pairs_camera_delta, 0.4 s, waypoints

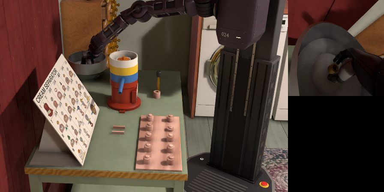R -294 -133 2165, -2 89 45, -61 -37 70, 39, tips 12 14 104, 20 65 105, 5 65 105, -8 34 55, -18 33 50. Base. Camera 892, 2 -89 -45

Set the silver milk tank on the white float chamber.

position x=+0 y=+0 z=+1 grip=-33 thumb thumb_x=+1 thumb_y=+15 thumb_z=-2 index index_x=-1 index_y=-11 index_z=-1 middle middle_x=+0 middle_y=-12 middle_z=+0 ring ring_x=+0 ring_y=+0 ring_z=-1 little little_x=+1 little_y=+0 little_z=-1
